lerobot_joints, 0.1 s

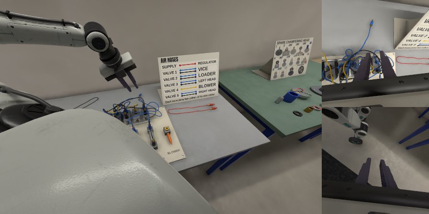R joints 103 107 -86 109 113 -105 99, 270 -462 195, 0 34 -94, 100 0 0, 27. L joints 40 121 -41 129 95 -60 -90, 350 483 195, 37 13 -92, 87 -39 30, 27. Torso joints 340. Base. Head 45 45. Camera 127 57 512, 50 50 -71, 71 -71 0
{"right_j1.pos": 103.5, "right_j2.pos": 106.6, "right_j3.pos": -86.1, "right_j4.pos": 109.4, "right_j5.pos": 112.5, "right_j6.pos": -105.0, "right_j7.pos": 98.6, "right_grip.pos": 21, "left_j1.pos": 39.9, "left_j2.pos": 121.1, "left_j3.pos": -41.2, "left_j4.pos": 128.6, "left_j5.pos": 95.4, "left_j6.pos": -59.6, "left_j7.pos": -90.1, "left_grip.pos": 21, "t1.pos": 340.1, "forward.pos": 0.0, "left.pos": 0.0, "turn_left.pos": 0.0, "pan.pos": 45.0, "tilt.pos": 45.1}

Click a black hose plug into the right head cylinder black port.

{"right_j1.pos": 103.5, "right_j2.pos": 106.6, "right_j3.pos": -86.1, "right_j4.pos": 109.4, "right_j5.pos": 112.5, "right_j6.pos": -105.0, "right_j7.pos": 98.6, "right_grip.pos": 21, "left_j1.pos": 29.3, "left_j2.pos": 114.2, "left_j3.pos": -38.7, "left_j4.pos": 128.5, "left_j5.pos": 69.5, "left_j6.pos": -59.3, "left_j7.pos": -79.2, "left_grip.pos": 21, "t1.pos": 340.0, "forward.pos": 0.1, "left.pos": -0.1, "turn_left.pos": 0.0, "pan.pos": 45.0, "tilt.pos": 45.1}
